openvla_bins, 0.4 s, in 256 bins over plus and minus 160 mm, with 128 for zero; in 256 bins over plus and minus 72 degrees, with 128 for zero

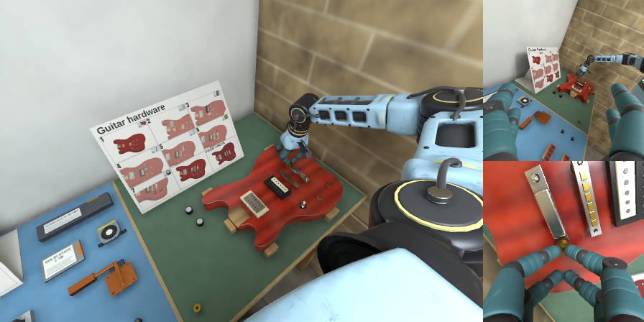R 164 -16 786, -4 57 82, -95 23 -20, 4, tips 18 -11 129, 19 9 129, -19 7 129, -19 -8 129. L -471 246 190, 51 -55 66, 82 9 -57, 112, tips 19 66 131, 19 -66 131, -19 -66 131, -19 66 131. Base. Head -38 49. Camera 664, 0 -66 -75

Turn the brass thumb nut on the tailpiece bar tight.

135 129 128 129 158 162 0 128 131 127 128 124 127 128 124 127 128 132 127 128 128 128 128 128 128 255 128 128 128 128 128 128 128 128 128 128 128 128 128 128 128 128 128
